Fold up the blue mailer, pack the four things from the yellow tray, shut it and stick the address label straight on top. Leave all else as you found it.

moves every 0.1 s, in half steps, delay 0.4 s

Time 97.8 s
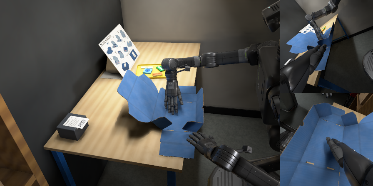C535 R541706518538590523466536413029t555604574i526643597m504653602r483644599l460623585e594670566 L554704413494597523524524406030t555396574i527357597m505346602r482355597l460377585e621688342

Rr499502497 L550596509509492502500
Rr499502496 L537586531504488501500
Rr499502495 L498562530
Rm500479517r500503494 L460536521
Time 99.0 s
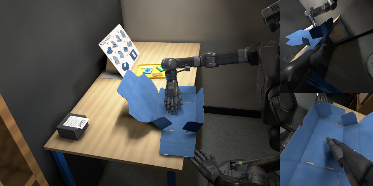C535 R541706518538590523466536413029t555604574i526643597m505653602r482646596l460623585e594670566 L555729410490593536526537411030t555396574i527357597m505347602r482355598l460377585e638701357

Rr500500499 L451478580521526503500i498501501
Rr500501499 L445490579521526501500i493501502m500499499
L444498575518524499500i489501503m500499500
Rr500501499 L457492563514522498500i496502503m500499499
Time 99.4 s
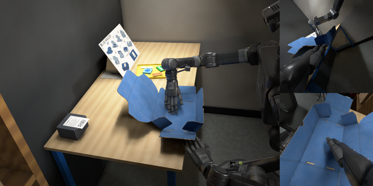C535 R541706518538590523466537413029t555604574i526643597m504653602r482646597l460623585e594670566 L548719422492588548515548414030t555396574i531355595m505347603r482355598l460377585e626703357

Rm501479518r500501498 L469458529506516498500i500502502m499499499
L475422500496510499500i501501501m499503503
L482396486484508502500m500498496
Rr500500499 L486390487478506502500
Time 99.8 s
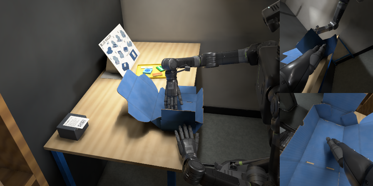C535 R541706518538590522466536413029t555604574i526643597m505653602r482646596l460623585e594670566 L538716438502579562497562421031t555396574i526355595m505347602r482355598l460377585e607708365

L487394491472506503500m500495493
Rm500480518 L490412501466504503500m500495493
L497438519462502506500m500495493
L502462537462500506500m500496493
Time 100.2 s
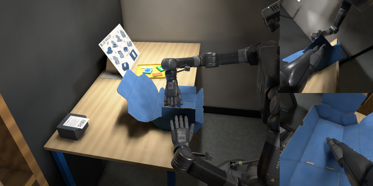C535 R541706518538590522466536413029t555604574i526643597m505653602r483645598l460623585e594670566 L534700438507582557491557419028t555396574i527356596m504351607r482355598l460377585e593704366

Rm500481516r499501497 L508476552462500506500m500499497
Rm500480517r499501497 L507482558462500506500m500500499e430466548
Rm499481516r499501496 L507486556462500504500e431468558
Rr499502496 L505494548461500502500m500500499e440466560
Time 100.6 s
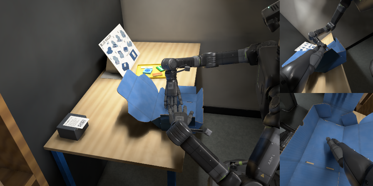C535 R541706518538590522466536413029t555604574i526643597m505653603r483644599l460623585e594670566 L532685438505592538487538408029t555396574i527356596m504348604r482355598l460377585e576691362

Rr499502495 L502508539462500498500m500500499e449462549
Rr500501499 L501524533463500493500m500496495e456454535
Rr501498503 L498542530462500490500e460456529
L498556530464500491500e469468537
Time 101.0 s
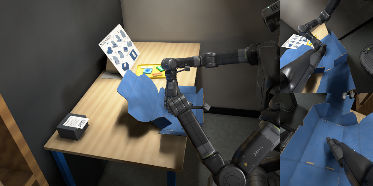C535 R541706518538590522466536413029t555604574i526643597m505653602r482645598l460623585e594670566 L533682448502599510486511402028t555396574i527356596m504350606r482355598l460377585e562683371

Rm499480517r500499502 L499566535467502494500e476480540
L504572536473502499500e482494542
Rr500499501 L505570528482500501500e496510530
Rr500500501 L505564517
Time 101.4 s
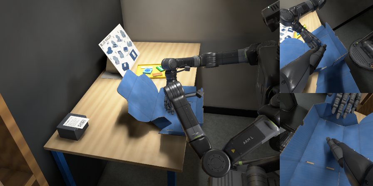C535 R541706519538590522466536413029t555604574i526643597m505654602r482645597l460623585e594670566 L533688455507597478486479403028t555396574i527356596m504350607r482355598l460377585e552674380

L502550508499500502500
R513512503 L502536501
R513476503 L504528499m498497496
R514444513512496491500r500502498e484450509 Lm497497496
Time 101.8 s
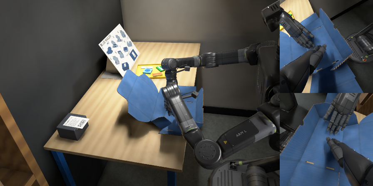C535 R541706519538590522466536413029t555604574i526643597m505654601r482645597l460623585e594670566 L534701460509592462485463408028t555396574i527356596m504350606r482355598l460377585e548672388

R523436539500498500500m501483512e513452540 Lm496498496
R531444562487500512500m501512491 Lm496503503
R536458573480502518500m501519485 Lm495500498
R533466578479504522500m500516486 Lm494504502
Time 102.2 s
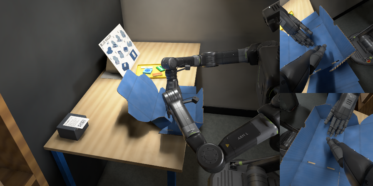C535 R542702518541588526468540414022t555604574i526643597m504639615r482645598l460623585e593669565 L533707461508594466486467407029t555396574i527356596m507347603r482355598l460377585e550675387

R530484581479504522500m500506493 Lm494499497
R526498582479504522500m500503496 Lm495502500
R522510583480508524500 L503510497m496502499
R516518583480510526500 Lm496503501
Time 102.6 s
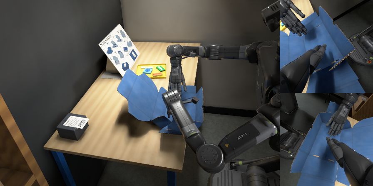C535 R547692529533593518465530411026t556604574i526643597m504646610r482646597l460623585e602663577 L533707461507594467485468406030t555396574i527356596m507347602r482355598l460377585e550676387

R512522582482510526500 Lm496503503
R505524581483512527500 Lm496504505
R498524577484514527500 Lm496504506
R495522568487514522500 Lm497504507r501502501
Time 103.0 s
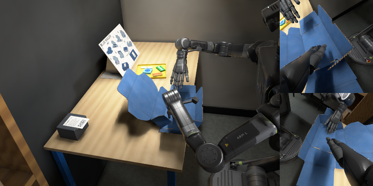C535 R552692547515599500457507410029t556604574i526643597m504653602r482646597l460623585e621664588 L534708461507593465485467407031t555396574i527356596m504344595r482354596l460377585e550676387

R496512538493508512500 Lm497505507
R499504513 Lm497505507
Lm497505507r501502502
Lm497506508
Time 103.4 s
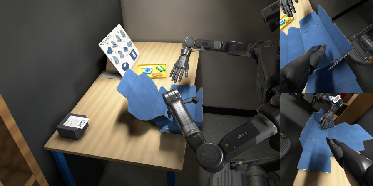C535 R552697564494599487449486415029t556604574i526643597m504653602r482646597l460623585e638666592 L534708462507593465485466407031t555396574i527356596m504344596r482354596l460377585e550676387

Lm497506508
hold
R499498496 Lm497506508
R498498494 Lr500501502
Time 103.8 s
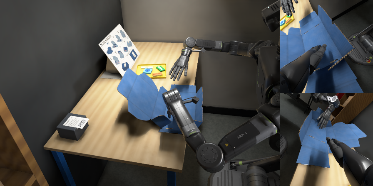C535 R552698567490598485448483416029t556604574i526643597m504653602r482646597l460623585e641666593 L534708462507594465485467407031t555396574i527356596m504344597r483356597l460377585e550676387

Lm497508510
Lm497509510
Lm498510511r499499500
Lr499499499
Lr499499499
Re498514494 Lm498510510r500498497
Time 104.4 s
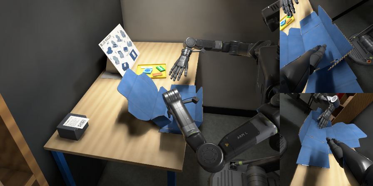C535 R552698567491599486448483416029t556604574i526643597m504653602r482646597l460623585e641666593 L534708462507594466485467407031t555396574i527356596m504344599r483356598l460377585e550676387

Re494532487 Lr500498498
Re491544482
Re486546479 Lm498510511r500499498
Re485546475 Lr500498497
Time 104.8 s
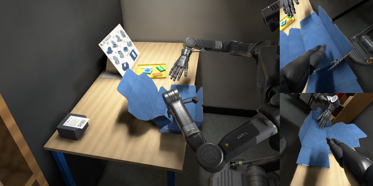C535 R552698567491599486448483416029t556604574i526643597m504653602r482646597l460623585e641666593 L534708462507594466485468407031t555396574i527356596m504345600r482356599l460377585e550676387

Re482546472 Lm498511512r500500499
Re480544470
Lm497510511r500501501
Lm497512511
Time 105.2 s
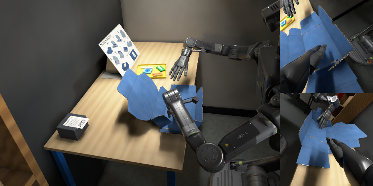C535 R552698567491598485448483416029t556604574i526643597m504653602r482646597l460623585e639674589 L534708462507594466485468407031t555396574i527356596m504345600r482355598l460377585e550676387

hold
hold
R480516532496504501500 Lm498511512
R456536566491506505500 Lm498512512
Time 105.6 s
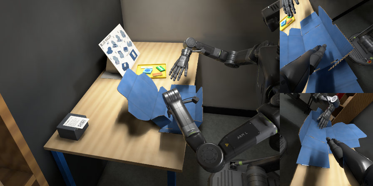C535 R552698567491598485448483416029t556604574i526643597m504653602r482646597l460623585e636682584 L534708462507594466485468407031t555396574i527356596m504345601r482355597l460377585e550676387

R434550570489506507500
R420552550491506506500 Lm498513513
R411552522
R412544489 Lm498512512
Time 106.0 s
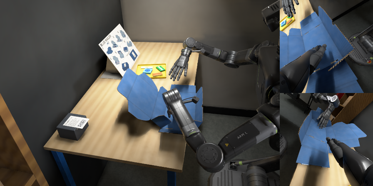C535 R550699569490598485447482417029t556604574i526643597m504653602r482646597l460623585e635682584 L534708462507594466485468407030t555396574i527356596m504346600r482355597l460377585e550676387

R435530445
R471516415
R523502415506506498500 Lm497513513
R565490433511510495500i501500500
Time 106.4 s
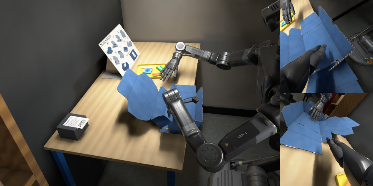C535 R537709580486597478445474421029t556604574i526643597m504653602r482646597l460623585e619681579 L534707462507594466485468407030t555396574i527356596m504346601r482355597l460377585e550676387

R591484436516514490500i502500500
R590482434517518485500
R581480432520522482500 Lm498513513
R569480432523522479500
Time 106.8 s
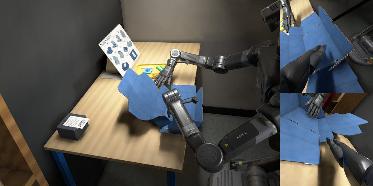C535 R528714567487597480443476421029t556604574i525643597m504653602r482646597l460623585e617686574 L533708462507594467485468406030t555396574i527356596m505346601r482355597l460377585e550676387

R549482429521520478500i503500500
R529486424517520479500i503500499
R503490420514520482500i503501499
R484492424510520485500i500501500
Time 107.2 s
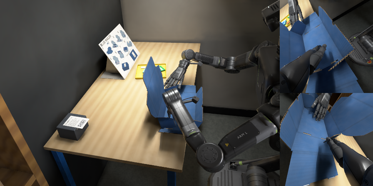C535 R546711554495600494431492428029t556604574i525643597m504653602r482646597l460623585e636689579 L534707462507594467485468406030t555396574i527356596m504346601r482355597l460377585e550676387

R462492436507518488500
R452492451506516490500
R464492473505510495500i499500500
R483490492501502498500i499500500r499500499
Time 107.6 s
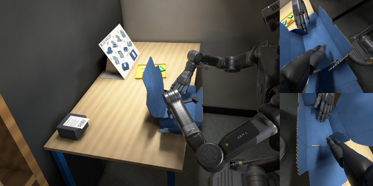C535 R554709540510599508421512440029t556604574i528643597m503653602r482646597l460623585e632689578 L534707462507594467485468406030t555396574i527356596m504346602r482355597l460377585e550676387

R488462508497494503500r499502497
R488432516492488510500i500500499r500502497
R520430520490484517500r500502498
R559448526487480520500i500499500
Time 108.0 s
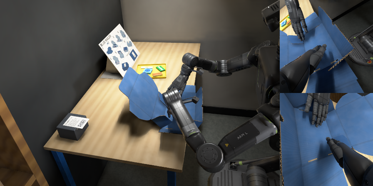C535 R546707529518598511416521450029t556604574i527644597m505653602r483645597l460623585e617689571 L534707462507594467485468406030t555396574i527356596m504346601r482355597l460377585e550676387

R577470539482478519500i500500501r500502497e600506541 Lm498514513
R571486555482474517500r500502497e609504535
R554498579484470517500r500500499e603496530
R541504599485470514500i500499500r500499501e588488526 Lm499514513
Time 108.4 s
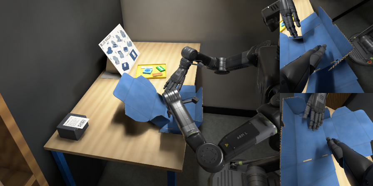C535 R545697532511599508419513443029t556604574i527644596m505653602r483644598l460623585e617686574 L533708462507594467485468406030t555396574i527356596m504346601r482355597l460377585e550676387

R544508602488478508500e576486521
R555510595493484504500r500499501e575484515
R568522577i500499500e583488507
R581538561i500503496e590498494
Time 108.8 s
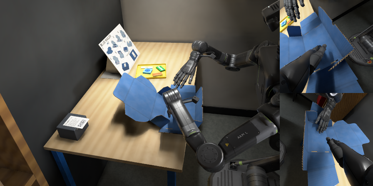C535 R559693543496600496431494428029t556604574i527644597m505653602r482646596l460623585e638686582 L534707462507594467485468406030t555396574i527356596m504347602r482355597l460377585e550676387

R587552547
R588558534503500495500
R590556517507500494500
R589550499509498494500
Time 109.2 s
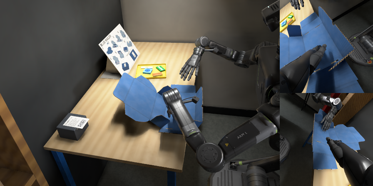C535 R570695562491599489441486421028t556604574i526640601m505653602r483645597l460623585e655683585 L534707462507594467485468406030t555396574i527356596m504347602r482355597l460377585e550676387

R579534470514492490500i500499500
R559518443519486485500i501502497
R520504420521486484500i501503496 Lm500514513
R481500416517490487500
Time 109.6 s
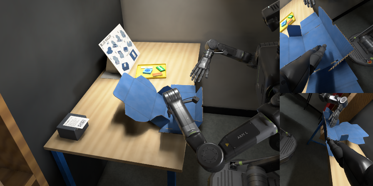C535 R589707570492599490440488421028t556604574i526641600m505653602r483645597l460623585e674686579 L534707462507594467486468406030t555396574i527356596m504347602r482355597l460377585e550676387

R446496446512498491500e434484541
R421494484507502494500e414482544
R408492510505496497500i500503496e402476543
R405490517506488498500r500500501e392488529
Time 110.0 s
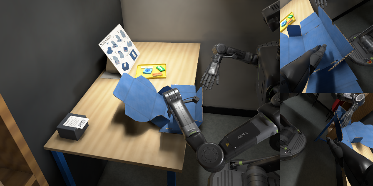C535 R601711563499600500445500416027t556604574i526639602m505653602r483645597l460623585e682686575 L534707462507594467486468406030t555396574i527356596m503347602r482355597l460377585e550676387

R405486509507480496500e376506509 Lm500514513
R405482494511472493500r498500500e364508495
R416476481510472485500r498499501e363496489
R431474469506476476500e368480486
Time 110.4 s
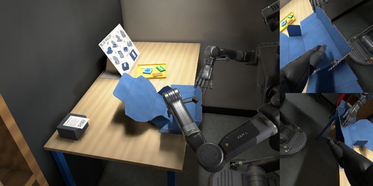C535 R587711555506599509449511415028t556604574i527640601m505653602r483644597l460623585e666682584 L534707462507594466486468406030t555396574i527356596m504347602r482355597l460377585e550676387

R455472456502486468500r500501499e391468488
R480470449497498468500m499501499e421462492
R497472443492506471500e448466498
R504480437487508476500e467472501
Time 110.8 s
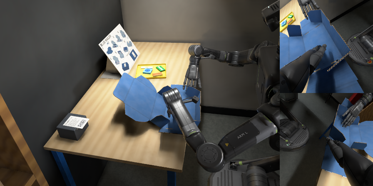C535 R569708556511598517466520408027t556604574i526640601m505652603r482644599l460623585e638682585 L534707462507594467486468406030t555396574i527356596m505347602r482355597l460377585e550676387

R511490435488504487500m500502498e486484502
R525496437493502496500i501504495m500501499 Lm498514514
R525498454i501504494
R515498479i502504494
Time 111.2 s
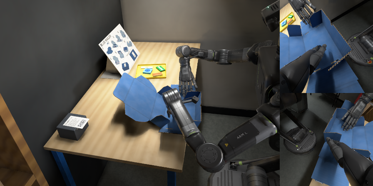C535 R564702546532593516476525406027t556604574i526640601m504652603r482645598l460623585e620675583 L533707462507594467486468406030t555396574i527356596m505347602r482355597l460377585e550676387

R503476497495500505500i502504494
R498442509491500513500i502504494 Lm498514513
R483432523487500520500i501503494
R462450537480502526500i501503494
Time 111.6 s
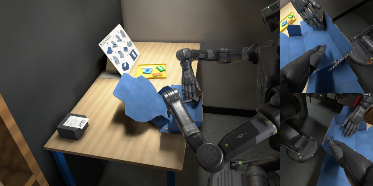C535 R567701534538592511475521406028t556604574i526641600m504654601r482645598l460623585e619674583 L533707462507594467486468406030t555396574i527356596m505346602r482355597l460377585e550676387

R463476533482504519500i500500499
R479490516
R494496502499500502500i500499500
Ri500499500
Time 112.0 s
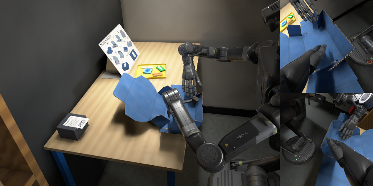C535 R566692535530595505474514405029t556604574i527643598m504654601r482645598l460623585e620671585 L534707462507594467485468406030t555396574i527356596m504347602r482355597l460377585e550676387

Ri500503496
hold
Ri500505494
R503500495500502500500
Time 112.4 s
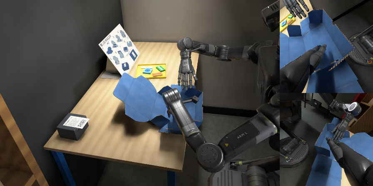C535 R561689539521598497471503404028t556604574i527641601m504654601r482645598l460623585e622671586 L534707462507594467485468406030t555396574i527356596m504347602r482355597l460377585e550676387

R519506485487506497500
R534514472474510495500i500499500
R544518465469514494500i500503496
R545518461467514494500
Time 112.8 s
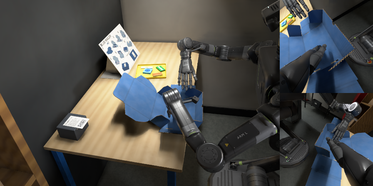C535 R561689539521598497471503404028t556604574i526640601m504654601r482645598l460623585e622671586 L534707462507594467485468406030t555396574i527356596m504347602r482355597l460377585e550676387

R545516459467514494500
R542518457467514492500
R542518456467514492500i501503496
R540518458469512494500i500499500
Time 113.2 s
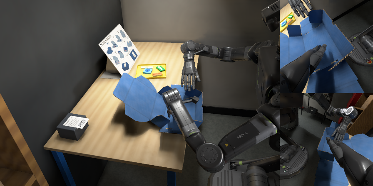C535 R567691534523596482465490407027t556604574i526639603m504654601r482645598l460623585e630674587 L534707462507594467485468406030t555396574i527356596m504347602r482355597l460377585e550676387

R532526466476510496500i501503496
R518536476485506498500 Lm499514513
R498538486493502498500
R482536495i500503496
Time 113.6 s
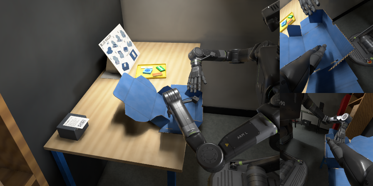C535 R575695526524588460456473414028t556604574i526641600m504654601r482645598l460623585e644679587 L534707462507594467485468406030t555396574i527356596m504347602r482355597l460377585e550676387

R468530498i500499500
R464530497i500503496
R462528498
R466530497l499499502
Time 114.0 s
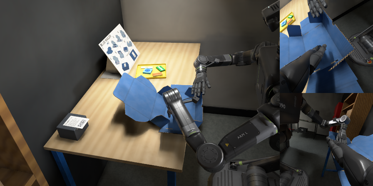C535 R580701519523580445450461422028t556604574i527641600m504654601r482645598l460623585e651683585 L534707462507594467486468406030t555396574i527356596m504347602r482355597l460377585e550676387

R479524497
R491512498l499498502
R498474501l499497503e492486510 Lm500514514
R490436503i500503496l499498501e481476515
